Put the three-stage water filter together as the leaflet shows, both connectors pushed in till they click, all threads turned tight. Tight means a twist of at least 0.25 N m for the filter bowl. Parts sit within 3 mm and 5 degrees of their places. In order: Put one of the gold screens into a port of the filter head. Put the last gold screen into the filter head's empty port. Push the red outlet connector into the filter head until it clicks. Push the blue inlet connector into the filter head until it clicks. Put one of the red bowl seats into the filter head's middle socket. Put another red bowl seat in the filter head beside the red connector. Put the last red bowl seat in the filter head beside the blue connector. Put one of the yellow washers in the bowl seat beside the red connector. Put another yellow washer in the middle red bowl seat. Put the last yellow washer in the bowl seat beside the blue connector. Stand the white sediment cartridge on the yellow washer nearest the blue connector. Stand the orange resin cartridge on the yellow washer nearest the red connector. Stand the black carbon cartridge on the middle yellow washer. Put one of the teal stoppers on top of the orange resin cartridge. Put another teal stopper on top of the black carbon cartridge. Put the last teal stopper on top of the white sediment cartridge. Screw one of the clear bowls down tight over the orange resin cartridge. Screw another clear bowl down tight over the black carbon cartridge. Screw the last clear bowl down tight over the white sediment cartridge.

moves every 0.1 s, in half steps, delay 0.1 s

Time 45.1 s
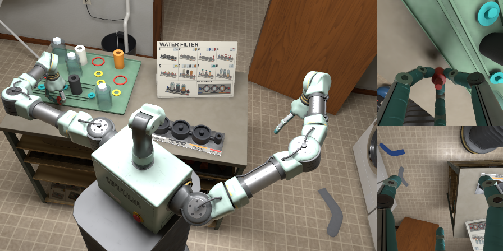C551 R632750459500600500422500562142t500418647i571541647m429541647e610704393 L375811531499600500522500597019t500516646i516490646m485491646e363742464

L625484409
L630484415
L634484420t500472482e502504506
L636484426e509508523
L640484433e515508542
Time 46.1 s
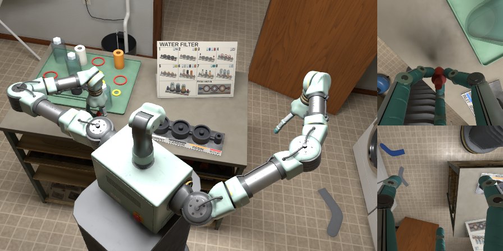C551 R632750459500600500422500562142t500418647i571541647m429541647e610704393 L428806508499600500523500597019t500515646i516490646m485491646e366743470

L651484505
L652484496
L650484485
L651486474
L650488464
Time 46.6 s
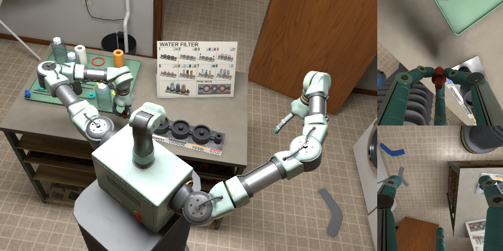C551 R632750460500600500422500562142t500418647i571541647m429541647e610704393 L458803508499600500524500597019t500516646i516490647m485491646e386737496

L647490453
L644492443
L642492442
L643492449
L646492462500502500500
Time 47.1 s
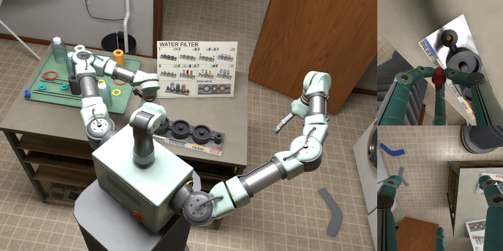C551 R632750459500600500422500562142t500418647i571541647m429541647e611704393 L487802500499600500524500597019t500516646i516490647m485491646e416735513

L648492476
L650494485e664496513
L653494491e653498504
L651496492500500497500e651498492
L651494492
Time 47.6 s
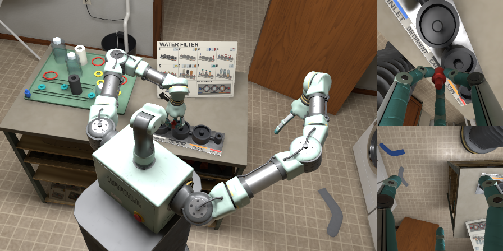C551 R632750459500600500422500562142t500418647i571541647m429541647e610704393 L517801496499600500524500597019t500516646i516490647m485491646e448735519

L651496492t501478487i472519479m527514481
L653498491t501475485i469521476m530516478
L653498491502502499500t501473483i466523472m533518474
L653498488t501471482i465523470m534519473
L641502487
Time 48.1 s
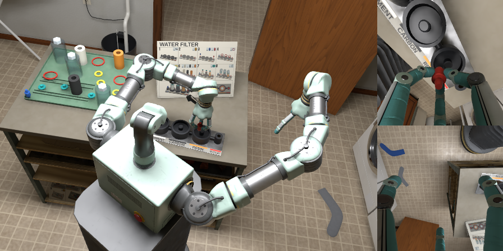C551 R632750459500600500422500562142t500418647i571541647m429541647e610704392 L550801495499600500525500597019t500516646i517490646m485491646e482735511

L626510484t501472482
L595520488
L562530492
L531530497
Lt501476486i470520477m528515479
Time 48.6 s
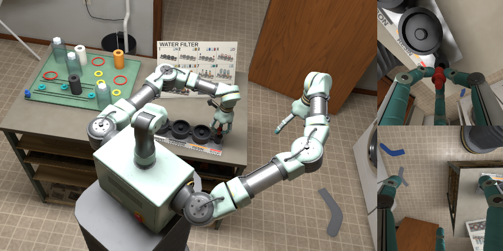C551 R632750459500600500422500562142t500418647i571541647m429541647e610704392 L569806493499600500525500597019t500516646i517490646m485491646e500738502

Lt501480488i473518481m525513483
hold
Lt501479489
hold
hold
hold
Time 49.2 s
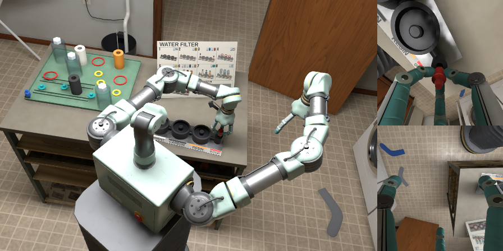C551 R632750459500600500422500562142t500418647i571541647m429541647e610704392 L570807493500600500525500597019t500516646i517491647m485491646e500739502

hold
L493498501
hold
L493498501
hold
hold
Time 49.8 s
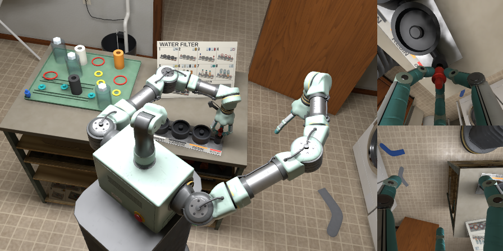C551 R632750459500600500422500562142t500418647i571541647m429541647e610704392 L569807493500600500525500597019t500516646i517491647m485491646e500739502

hold
L496500501
L496504501
L496508501
L497510500t501479488m524514483
L497512500
L497514500
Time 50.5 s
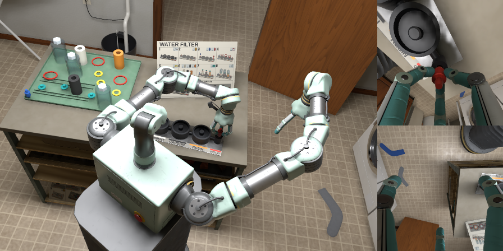C551 R632750459500600500422500562142t500418647i571541647m429541647e610704392 L569809493500600500525500597019t500516646i517491647m485492646e500739502

L497516500t501479488m524513484
L497518500t501479488
L496522498t501476486i470519477m527515480
L496524498t501473484i467521474m530517477
L499524498t501471482i464522470m533518474
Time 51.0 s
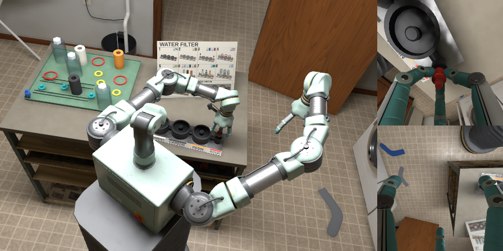C551 R632750459500600500422500562142t500418647i571541647m429541647e611704392 L569812494500600500525500597019t500516646i517491646m485491645e500741502

L496524498t501471482
Lt501471482
Lt501471482
L496508498t501471482i465522471
L496500498t501471482
L496496498t501471482
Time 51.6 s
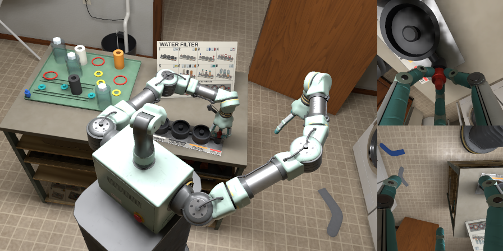C551 R632750459500600500422500562142t500418647i571541647m429541647e610704393 L569813494500600501525499597018t500516646i517491646m485491645e500743502

L496490498t501471482
Lt501471482m532518474
L496490498500500500500t501473484i467521474m530517477
Lt502478487i471518479m525514483
Lt502475485i468520475m528516479
Lt502472483i465522472m531518476
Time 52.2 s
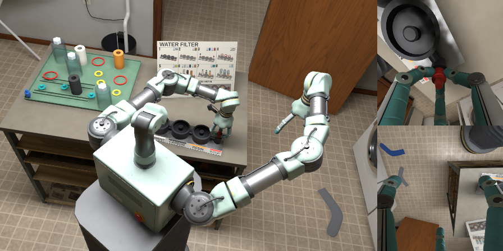C551 R632750459500600500422500562142t500418647i571541647m429541647e611704392 L569813494499600500525500597019t500516646i517491646m485491646e500742502

Lt502471481i464522469m532518474
Lt501477487i471518479m526515482
Lt500492497i489507495m510505496
Lt500501500i501500500m499500500
Lt500502500i502499500m498499500
Lt500503499i502499499m498499499
Lt500503499i503498499m497498499
Lt500509500i506496500m493496500
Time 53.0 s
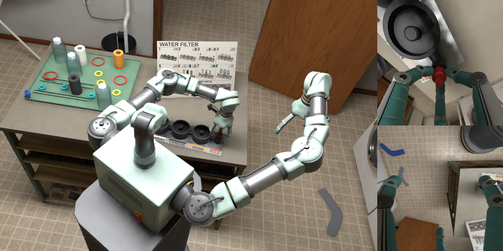C551 R632750459500600500422500562142t500418647i571541647m429541647e611704392 L569812493500600500525500597025t500520646i519489647m482490646e500742502

L497500500i505497500m494496501
Lt500505500i503498500
hold
L496496498
L496480498
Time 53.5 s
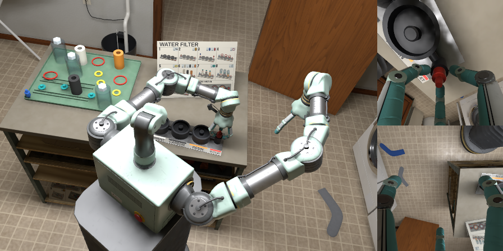C551 R632750459500600500422500562142t500418647i571541647m429541647e610704392 L569812493499600500525500597039t500528646i524486646m476486647e500742502

L494462500
L486436502
L470422505
L435428510
L404446517
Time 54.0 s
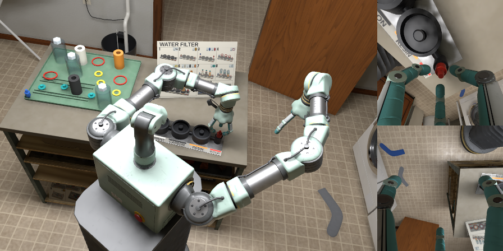C551 R632750459500600500422500562142t500418647i571541647m429541647e610704392 L567803494500600501525500597039t500528646i524486646m476486647e498737503

L376470521
L365488523
L362502523
L364508522
L375508520
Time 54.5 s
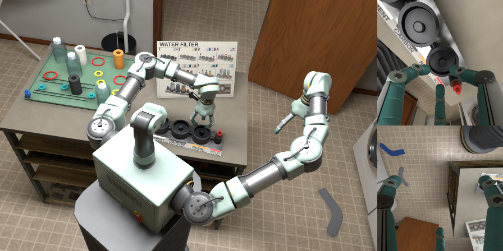C551 R632750459500600500422500562142t500418647i571541647m429541647e610704392 L544799498500600501525499597040t500528646i524486646m476486647e478732513

L389508518
L412504514
L435502510
L461500504
hold
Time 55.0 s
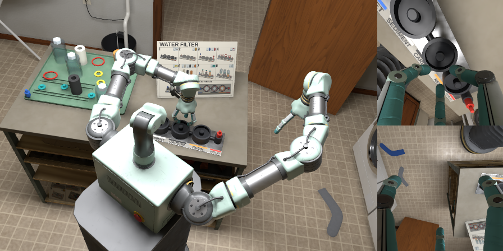C551 R632750459500600500422500562142t500418647i571541647m429541647e610704393 L524800502500600500525500597040t500528646i524486646m476486647e456733518

hold
hold
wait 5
L500498497
hold
hold
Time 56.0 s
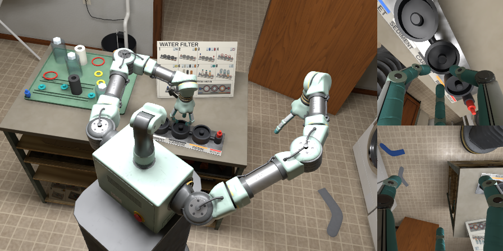C551 R632750459500600500422500562142t500418647i571541647m429541647e610704393 L524800501499600500525500597040t500528646i524486646m476486647e456733518

L499498498
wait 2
B499503500
B497512501
B494524501
B490537502
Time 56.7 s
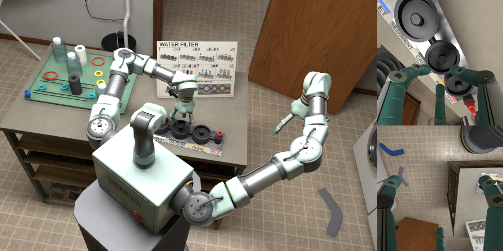C551 R631751460500600500422500562142t500418647i571541647m429541647e609704393 L523800502499600501525500597040t500528646i524486646m476486647e454733519

B487547502
B485555503
B484560503
B483562503
B483561503
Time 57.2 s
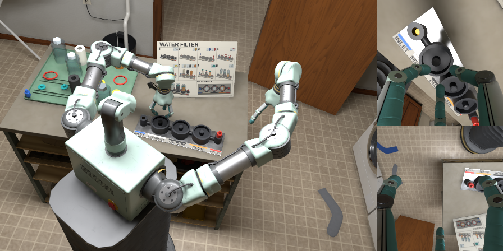C551 R602750473500600500421500561142t500418647i571541647m429541647e578704408 L493800514500600500524500597040t500528646i524486646m476486647e422733531

B485557503
B487550502
B489540502
B492528502
B496515501
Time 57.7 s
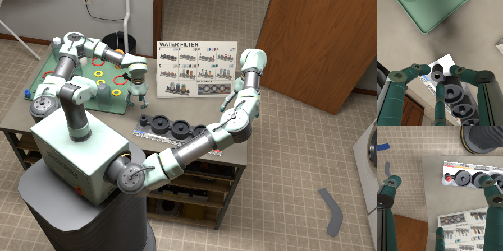C551 R575750486501600500420501560142t500418647i571541647m429541647e555704418 L466801526500600500523500597040t500528646i524486646m476486647e398733541

hold
hold
hold
hold
hold
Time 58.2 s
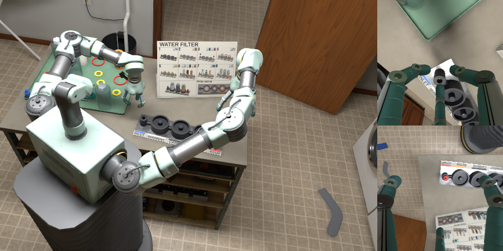C551 R576751485500600500421500561142t500418647i571541647m429541647e554704419 L466801525499600500523500597040t500528646i524486646m476486647e397733541

hold
hold
hold
hold
hold
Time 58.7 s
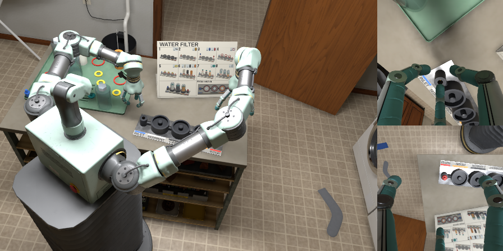C551 R574750486500600500420500561142t500418647i571541647m429541647e554704419 L465800526500600500523500597040t500528646i524486646m476486647e397733541

hold
hold
L480488501
L464476504500498500500
L437460509500496500500
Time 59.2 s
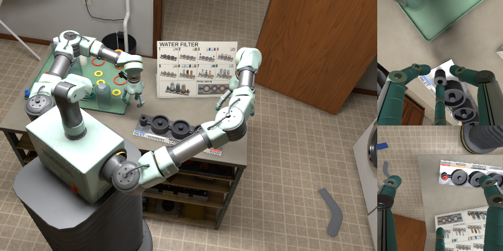C551 R574750486500600500420500561142t500418647i571541647m429541647e554704419 L465800526499600500523500597040t500528646i524486646m476486647e397733541

L415446512500496500500
L394432517500494500500
L379426519500494500500
L368430521500494500500
L359440520500492500500
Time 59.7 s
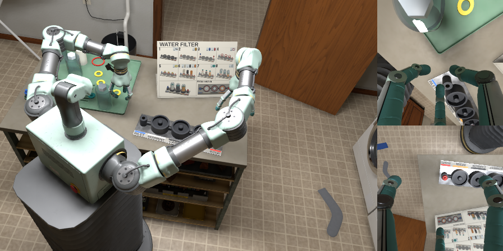C551 R574750486500600500420500561142t500418647i571541647m429541647e554704419 L446789529500600501520499598040t500528646i524486646m476486647e373726539

L355460521498492501500
L351478522498492501500
L349496524498492501500
L348508522500492500500
L349518521500492500500
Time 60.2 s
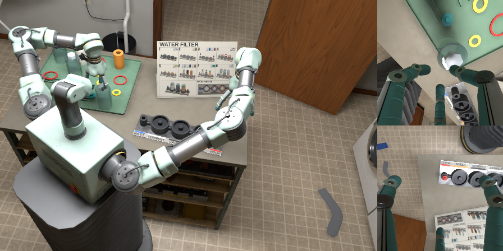C551 R574750486500600500420500561142t500418647i571541647m429541647e554704419 L417783534500600500514500599040t500528646i524486646m476486647e344728528

L349528521500492500500
L352534521501492502500
L352538521501492502500
L352538521501492502500
L352538521
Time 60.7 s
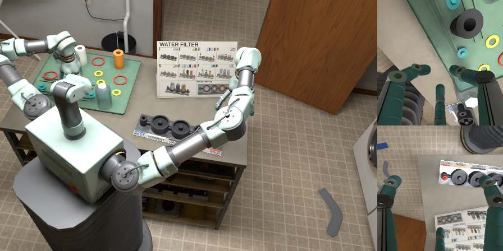C551 R574750486500600500420500561142t500418647i571541647m429541647e554704419 L388789539501600500509500600040t500528646i524486646m476486647e321738509

L352538521498492501500e436544410
L354538522501492502500e444540413
L354538522501492502500e453536417
L352538521501492502500e462524427
L352538521500492500500e470516437
